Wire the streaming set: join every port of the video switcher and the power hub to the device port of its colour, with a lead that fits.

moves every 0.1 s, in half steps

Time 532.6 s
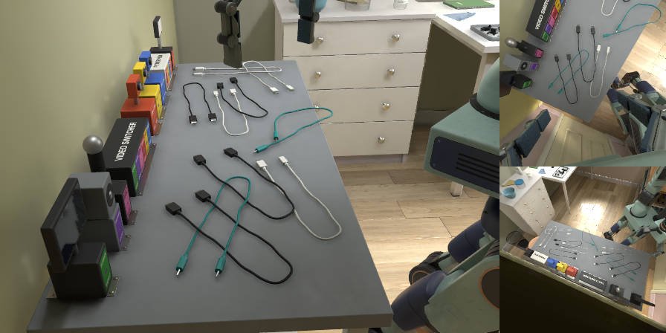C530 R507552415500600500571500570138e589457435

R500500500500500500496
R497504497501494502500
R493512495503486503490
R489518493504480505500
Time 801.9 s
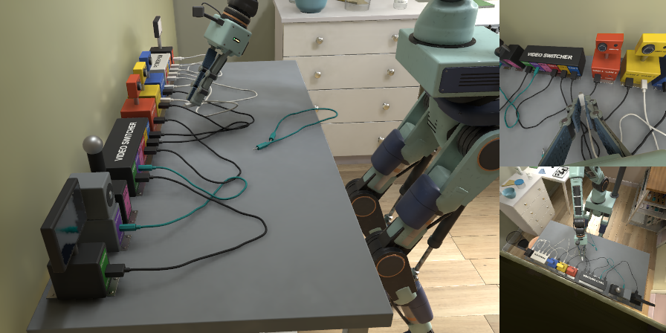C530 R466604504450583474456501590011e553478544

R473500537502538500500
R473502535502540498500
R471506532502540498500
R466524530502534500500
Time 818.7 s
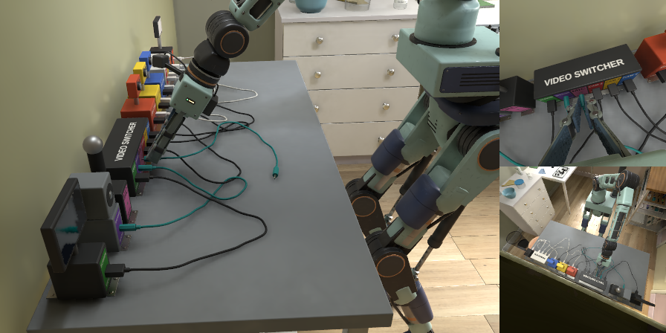C530 R450616459445583497496500600010e554501475

R464492499
R460492499
R460492499
hold
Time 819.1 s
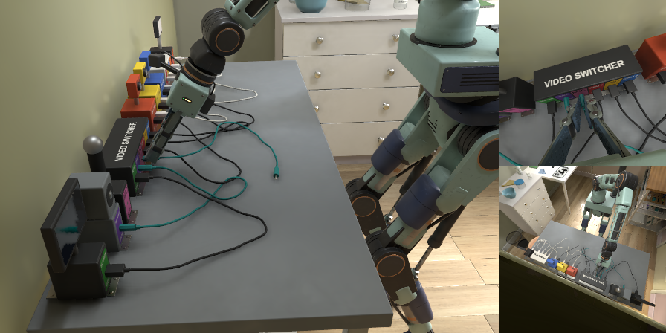C530 R449616459446584498496500600010e552502475

hold
hold
hold
hold
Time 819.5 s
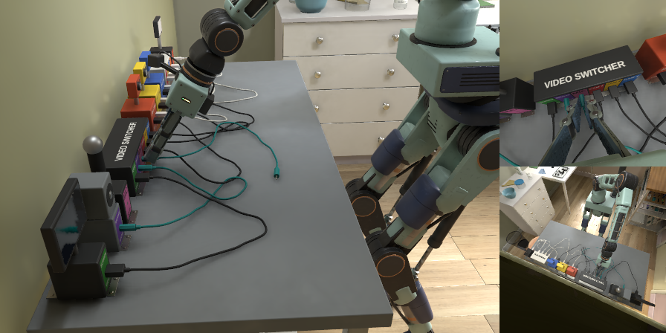C530 R448616459446584498496500600010e552502476

hold
R466492499
hold
R470492500
R484492500
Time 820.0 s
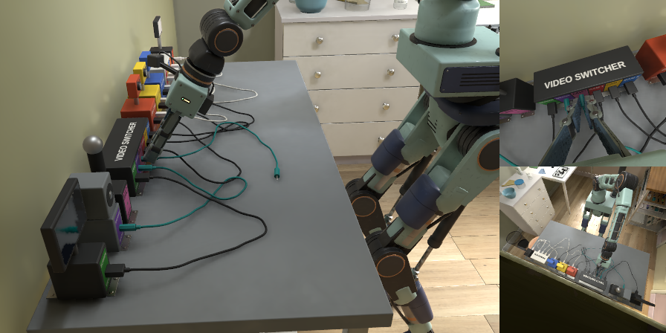C530 R448616459446584498496500600010e552502476

R500492502
R504492501
R504492501
hold
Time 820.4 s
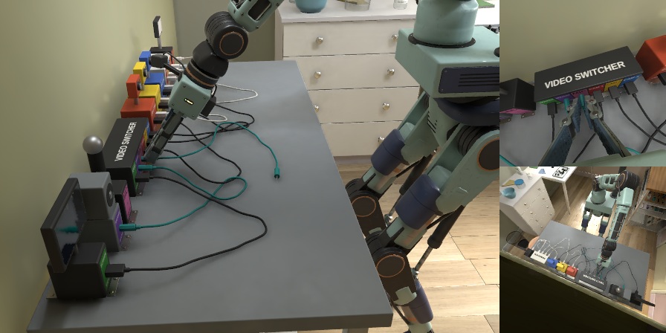C530 R448616459443582497496501600010e553501475

hold
hold
R504492501500500502510
R502492500500500502507
hold
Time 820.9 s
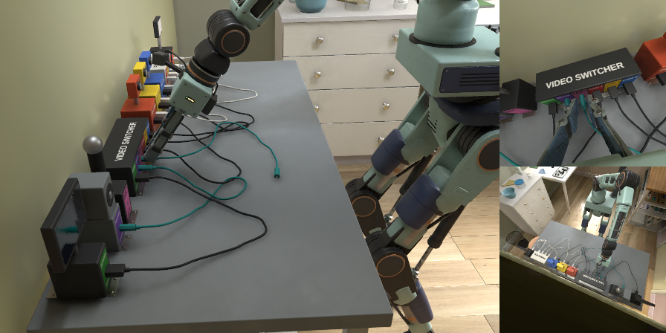C530 R449615459442582497496501600018e554500475

R500500500
hold
hold
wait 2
R508486501
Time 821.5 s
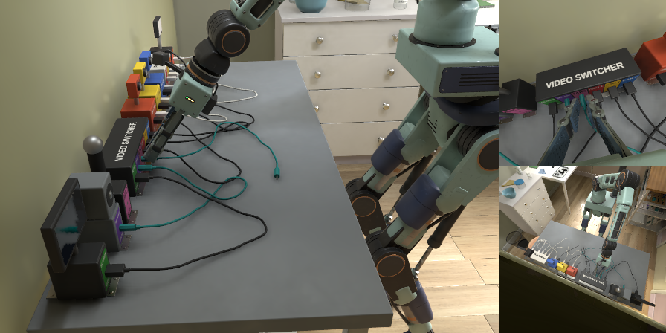C530 R449615459442582497496501600017e554500475

R518470500
R534452501500494500500
R548444503500484500500
R552460501500474500500
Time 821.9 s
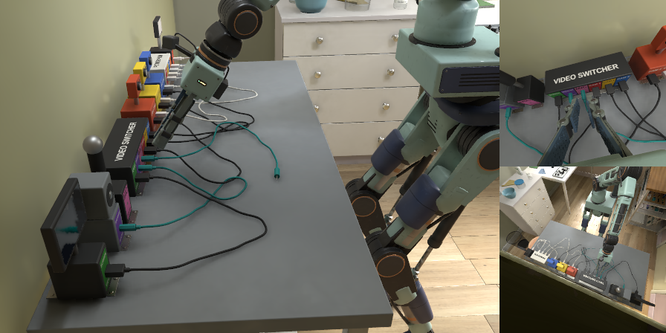C530 R454607459442582495492501600017e560490479

R548486501500466498500
R546500500500462498500
R542500500500460500503
R543500498500460500503
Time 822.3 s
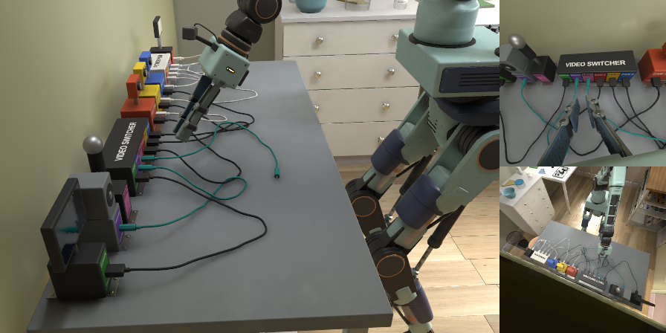C530 R465604460445582481467500594017e557480496

R542502500500462498500
R542502500500462498500
R540502499498460498500
R542504500498460498500
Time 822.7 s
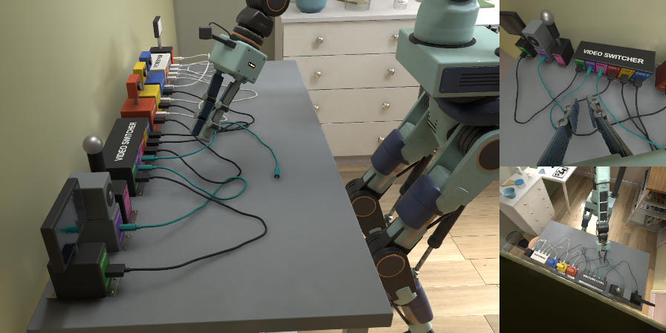C530 R474604459453582467441499581020e552478516

R542504500498462498500
R543504498500462500500
R542504500500460500500
R540504499498460498500
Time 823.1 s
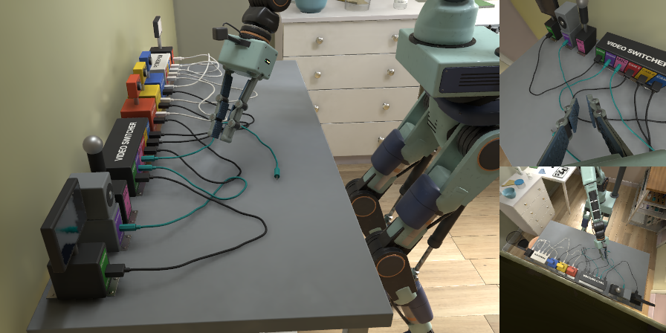C530 R485605459466582454418499558020e548481535

R542504502498462498503
R542504502498462500500
R544504500500460500500
R544504500500462500500
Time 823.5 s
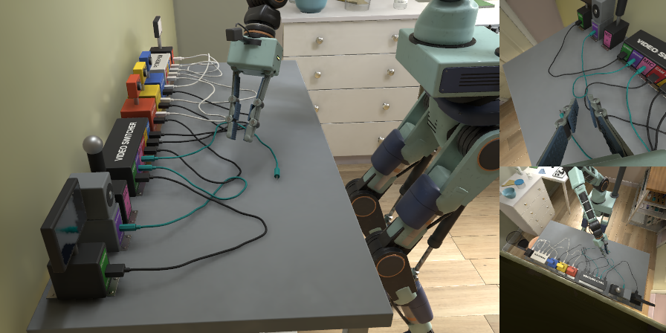C530 R494605460482582446405499531023e545490552

R549510499498464498500
R559522498498468498500
R563532499500474500500
R553534499500484500500
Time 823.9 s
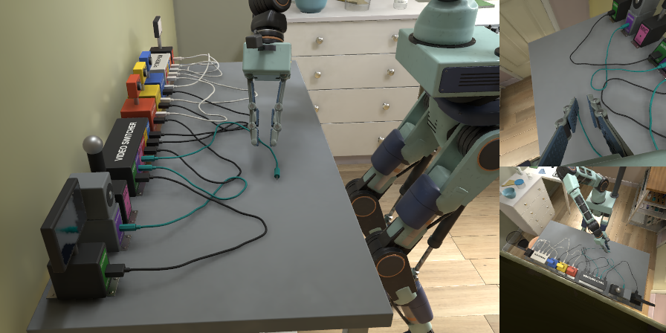C530 R505609459494582443400500510023e542497560

R536528499
R518516500
R506504501
hold
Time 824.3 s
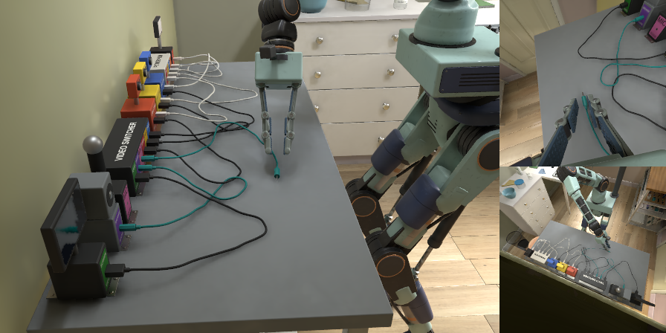C530 R511613459497582442400500505023e541498560

hold
hold
R499510496500500498496
R499522494502502498500
R499534492502504498500
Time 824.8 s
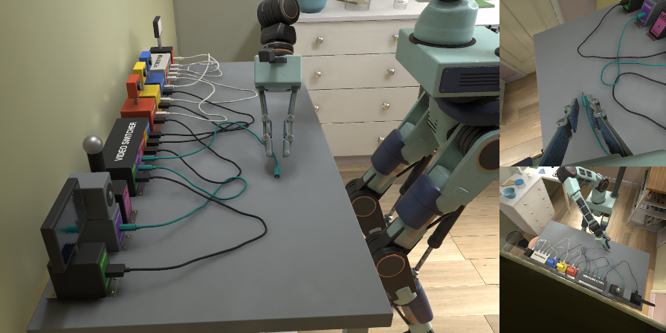C530 R511616459497582443400501506019e540499558

R499538492
R500534498
R500522500
R500510500
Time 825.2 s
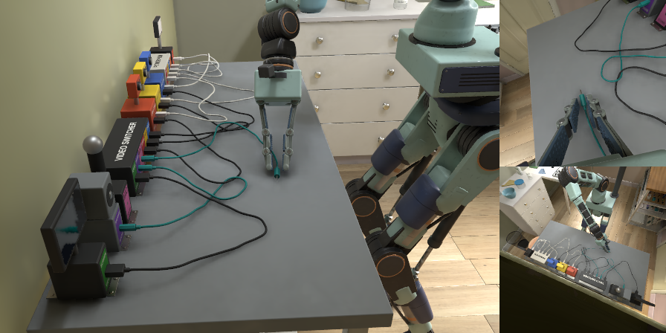C530 R511623458497582443400501507019e537503555

hold
hold
R500502500500500498481
hold
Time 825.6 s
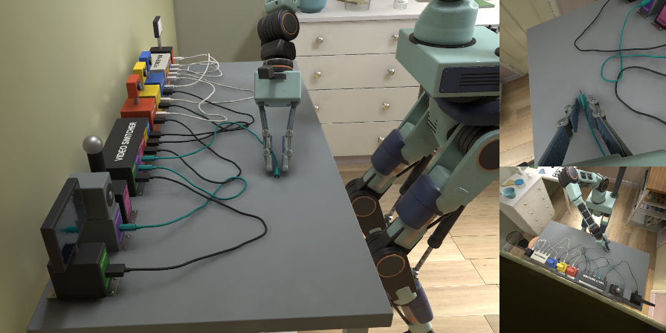C530 R511623458497582443400501507018e537503555

R502502500
hold
hold
hold
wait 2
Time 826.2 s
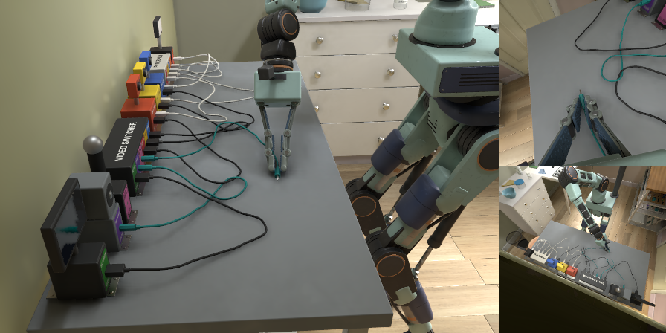C530 R511623458498582443400502507010e537503555

R500482500
R500462500
R496436497500502500500
R491422495500508500500
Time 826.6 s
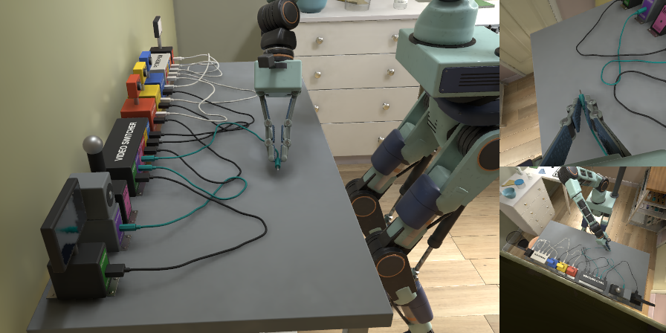C530 R511615458497582443400502508010e540498557

R480434485500518500500
R467456473500530500500
R460480466500534500500
R458494466500536500500
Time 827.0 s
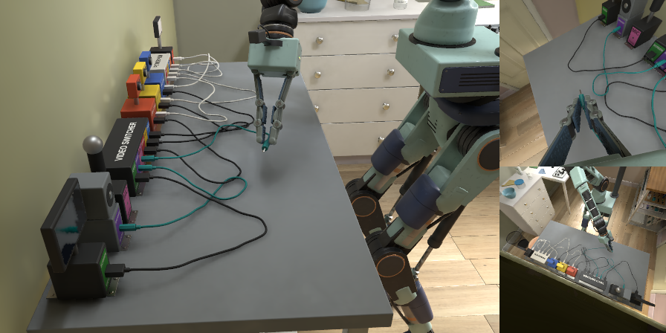C530 R506605454488582445403502524010e546487547

R458500468500538500500
R460500468502538502500
R460498468502536502500
R458498468502536502500
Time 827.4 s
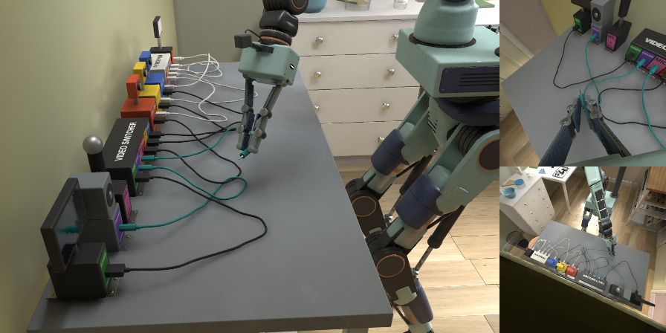C530 R496605445472583451415502552010e549480526

R458500470502536500500
R458500468502538500500
R460498468502538502500
R460498468502538502500
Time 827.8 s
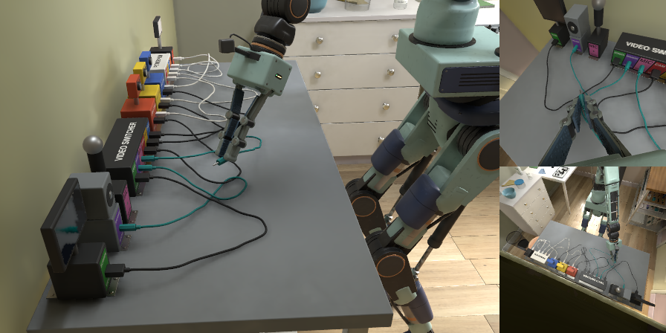C530 R487604438460583461432502573010e556478503

R460500468502536500500
R460502468502536500500
R458502470502538502500
R460502470502538502500
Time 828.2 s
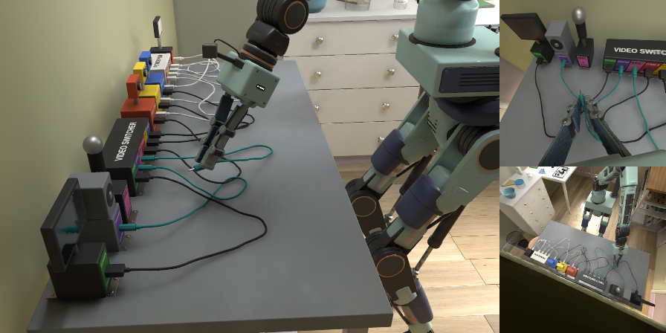C530 R478604431451583474455501589010e565483481

R460502468502536500500
R458504468502536500500
R456506468500536502500
R458512470500534502500
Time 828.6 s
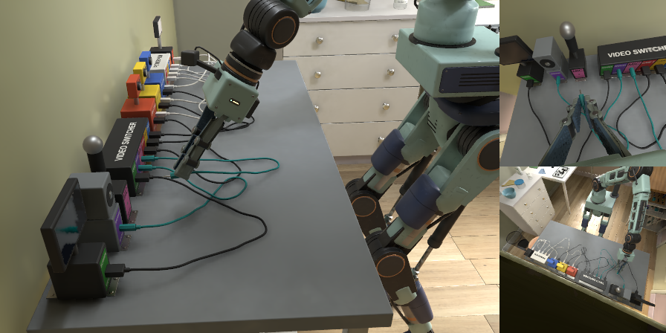C530 R469604424446583488481501598010e572496463

R455532476502528502500
R454550482502520502500
R461554491500510502500
R470544500
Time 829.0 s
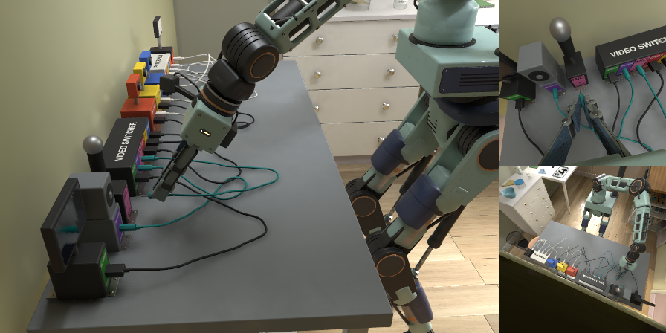C530 R459613419444583498497500600010e568514455

R477526503
R484510502
hold
hold
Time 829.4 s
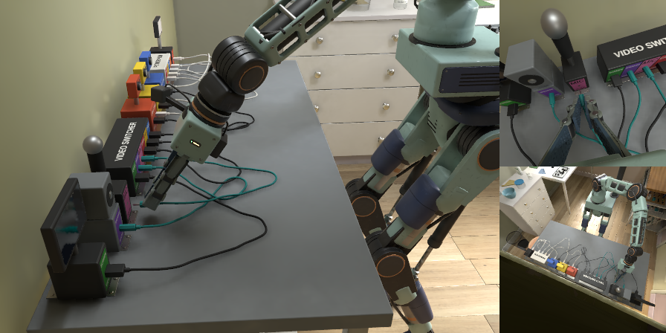C530 R456617420444583498496500600010e565518456

hold
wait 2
R494498499
R488496500500498502500
R488498502
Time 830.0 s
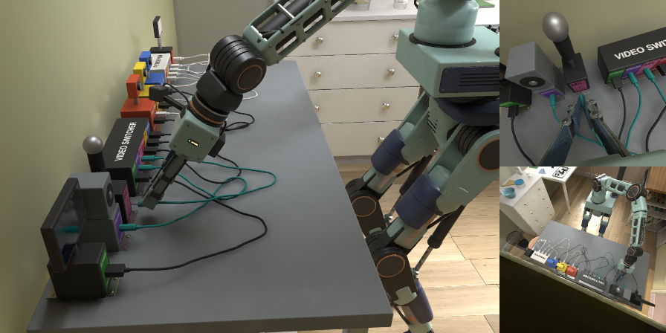C530 R455616420443582497496500600010e564518456

R490500501
R488500498
R486500498
R482498500
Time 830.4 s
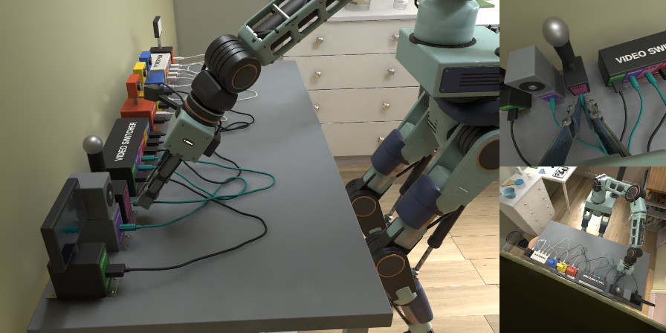C530 R453616420443582497496500600010e563519457

R478498499
R472496498
R470494498
R464494497
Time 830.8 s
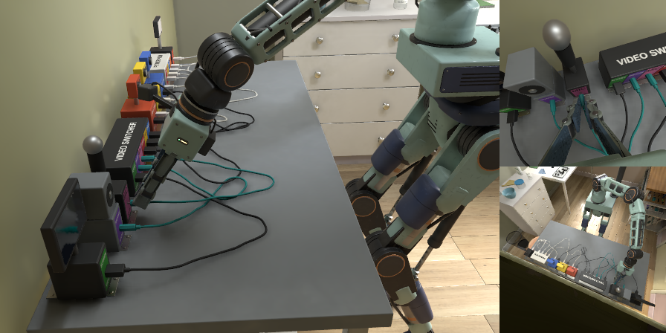C530 R452616419445584498496500600010e560521458

R460492499
R460492498
hold
hold
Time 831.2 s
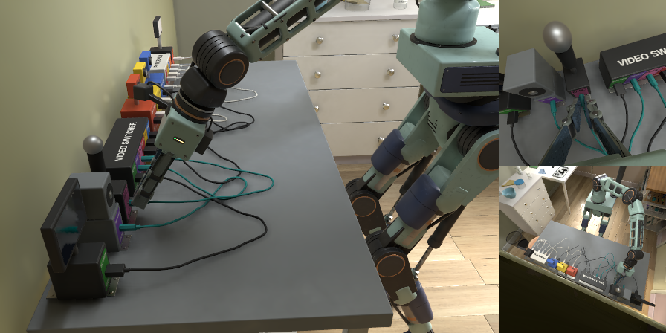C530 R451616419447585498496500600010e559522459

hold
hold
hold
hold
hold
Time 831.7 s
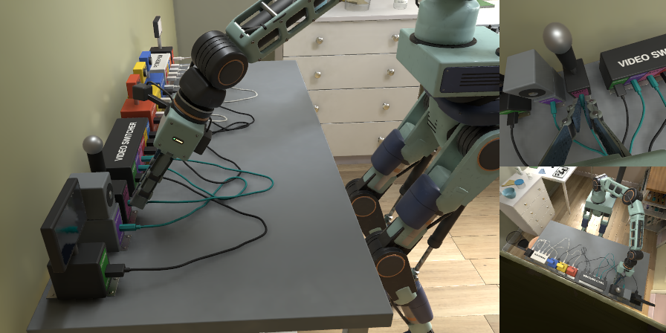C530 R451616419447585498496500600010e558522459

R458494500
R454494500
R454494500
hold
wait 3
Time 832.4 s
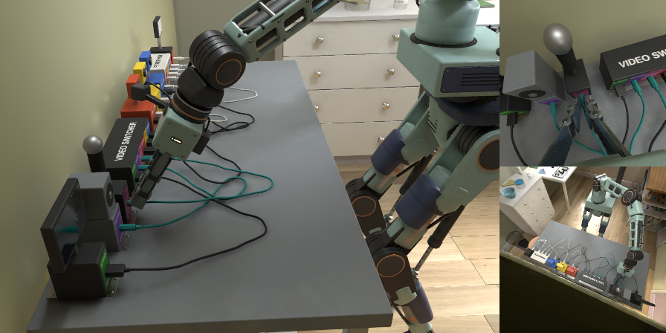C530 R450616419447585498496500600010e558523459

R478494501
R498494502
R502492502
R502492502
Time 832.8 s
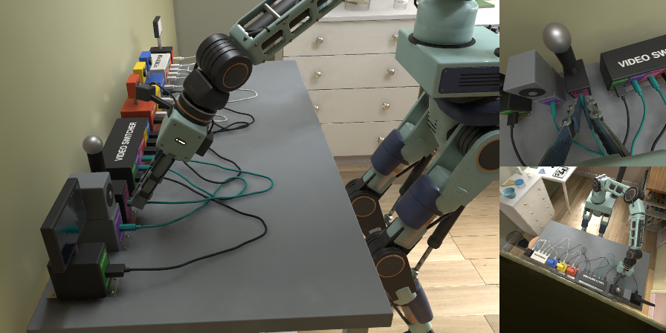C530 R450616419444583497495501600010e560520458

R502492502
hold
hold
R502492500500502502510
R500492500500502502507
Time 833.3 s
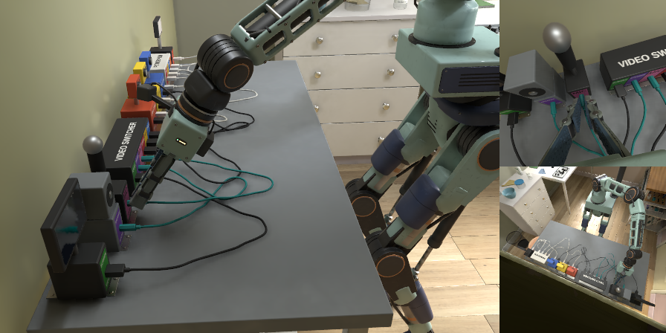C530 R450616419443582497496501600013e561520457

hold
R500502500
hold
hold
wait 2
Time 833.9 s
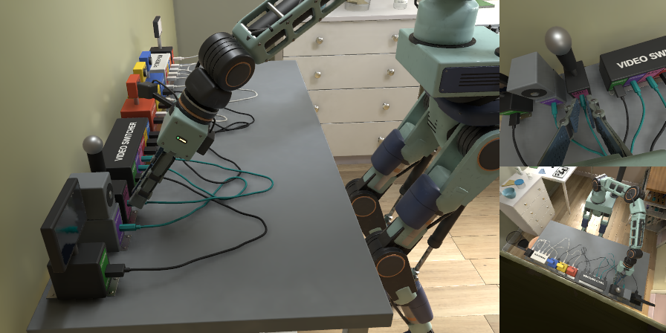C530 R450615419443582497496501600017e561520457

R508484501
R520464501
R536440501
R550426503
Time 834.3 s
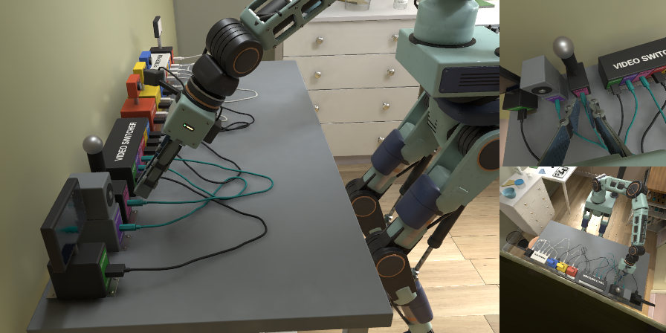C530 R455608420443582497496501600017e566512457

R562422502
R570424504
R572428504
R568432503
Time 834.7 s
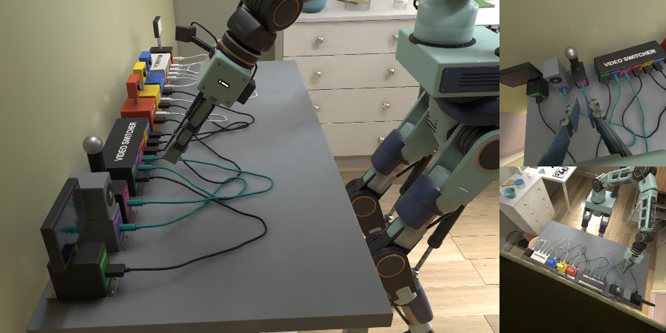C530 R467593420443582496496501600017e580496459

R552450503
R536464503
R518482500
hold
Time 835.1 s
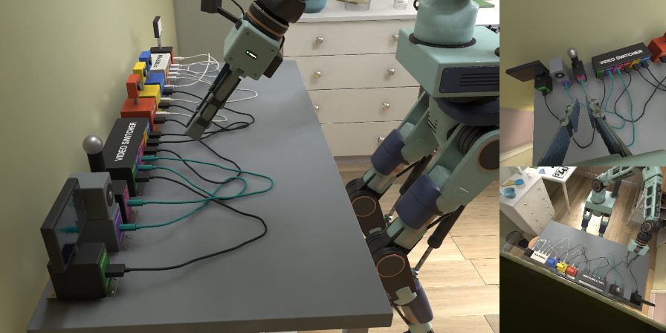C530 R478583421443582497496501600017e588489461

R500502500
hold
R499500504
R498502514
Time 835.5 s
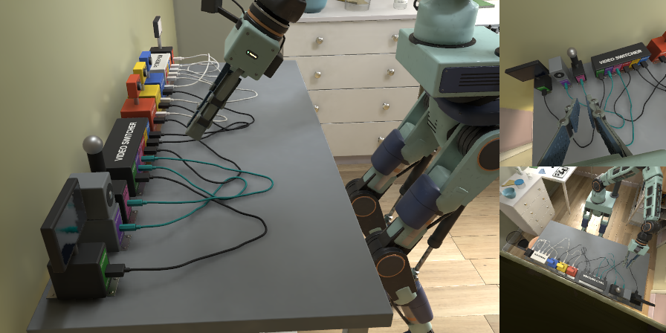C530 R478583421443582497496501600017e588489461

R494506531
R488512557
R483516578500500500503
R482518590
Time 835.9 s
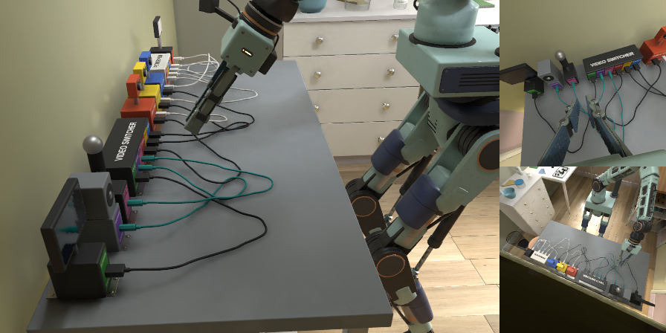C530 R475585432443582497496501600019e586485465

R481518596
R480518598
R480518598
R481518596
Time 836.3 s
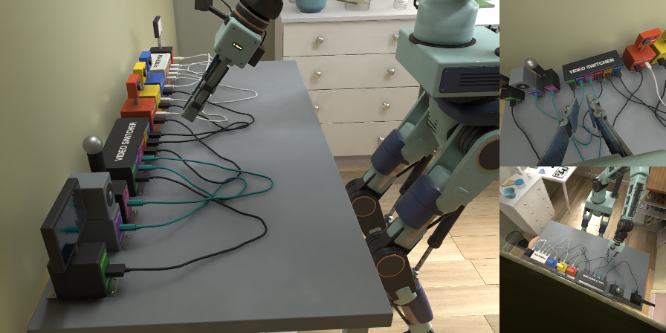C530 R471589454443582497496501600020e579479475

R481518596500500500503
R481518596
R480520598500500500503
R478518598
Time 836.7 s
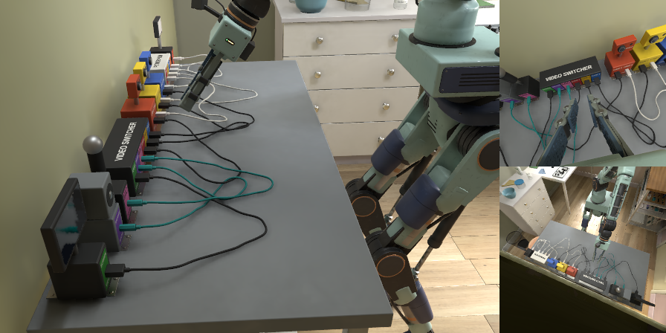C530 R467593475442582497496501600024e570476488

R478518598
R480520598
R481518596500498498503
R480518600
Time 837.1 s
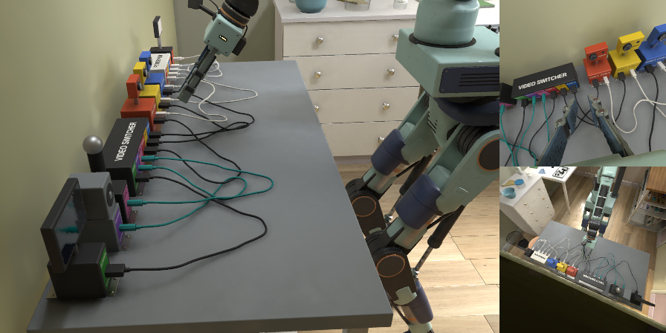C530 R462597497443582497496500600027e560474505

R480518598500500500500
R481520596
R477522596
R468526586
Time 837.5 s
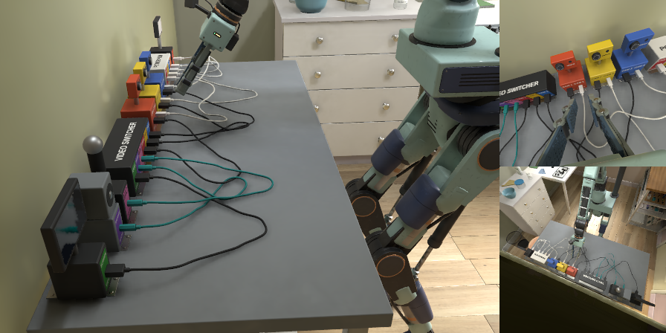C530 R457602518443582497496500600027e553476523

R462532568
R465530538
R472524514
R486512500
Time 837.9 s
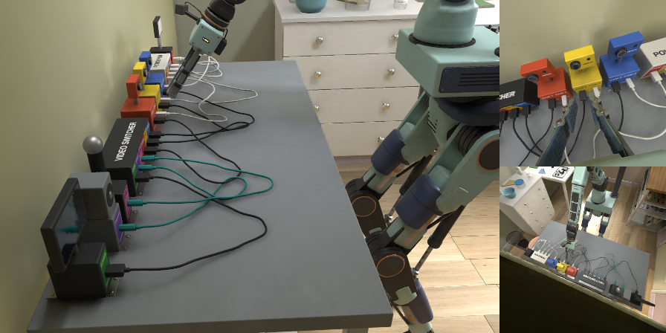C530 R450608528443582497495501600027e546483532

hold
R500498500
hold
hold
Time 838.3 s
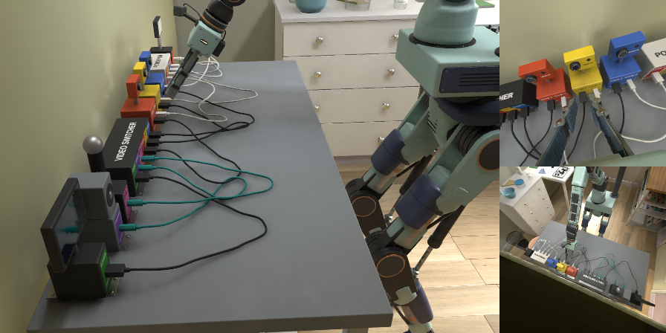C530 R449609528443582497496500600027e546483532

R492510499
R484520498500502498500
R480526497
R484526498500502498500
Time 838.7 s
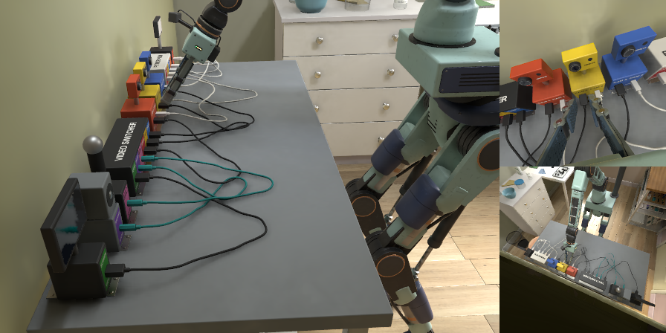C530 R446613527444583498497500600027e543487531

R490524501
R494518499
R498512500
R498504500500500500473
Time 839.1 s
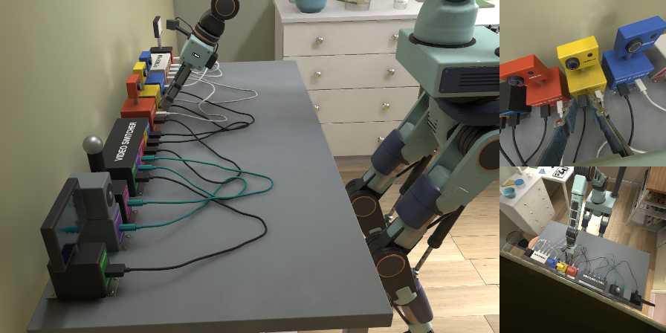C530 R445616527444583498497500600027e540490530

R500500502
hold
R500500502
hold
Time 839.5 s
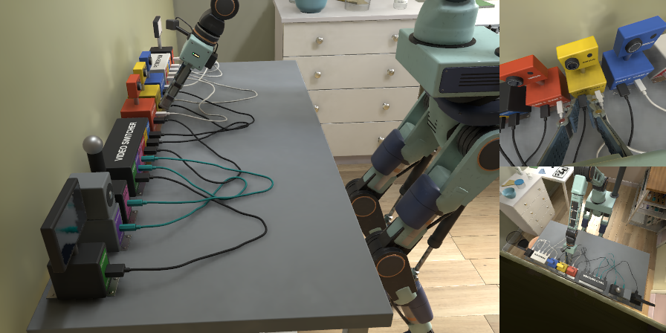C530 R445616528444583498497500600018e540490531

hold
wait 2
R494498501
R488496500
R482496502
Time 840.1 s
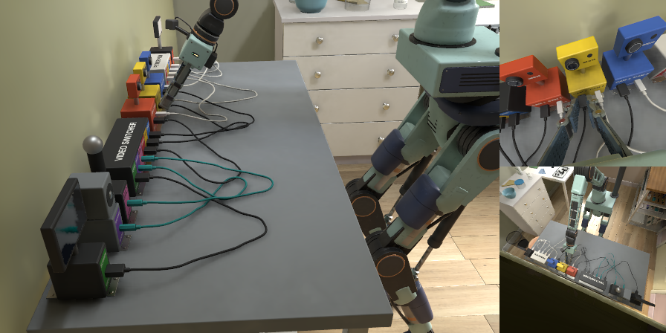C530 R445616528445583498497500600018e540491531

R478494501
R472494500
R466492499
hold
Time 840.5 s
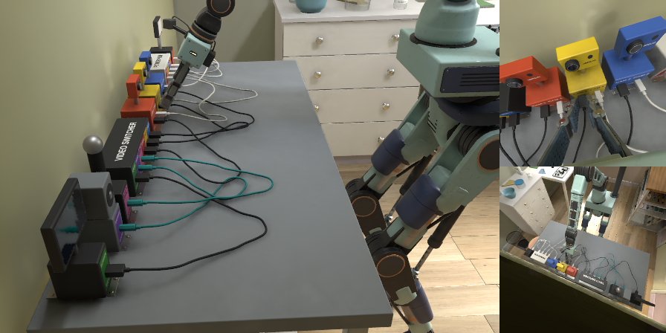C530 R445616528448585498497500600018e539491531

hold
hold
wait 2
R484498502
R500500502
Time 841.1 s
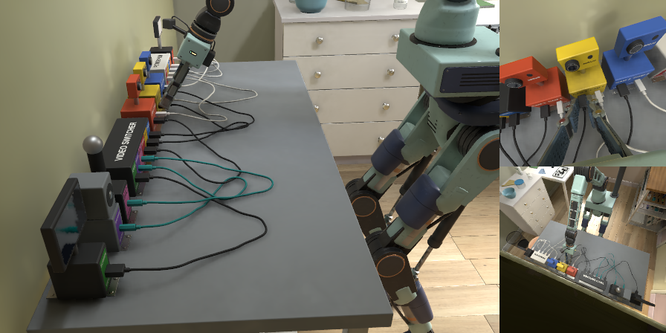C530 R445616528448585498497500600018e540491531

R504500503
R504500503
hold
hold
hold
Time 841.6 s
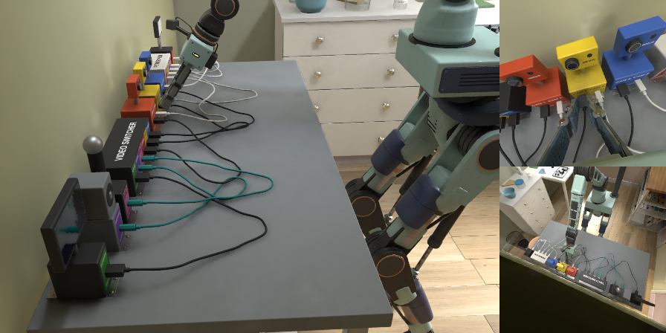C530 R445616528444583498497500600018e540490531

R502498502500500500510
R502498502500500500506
hold
hold
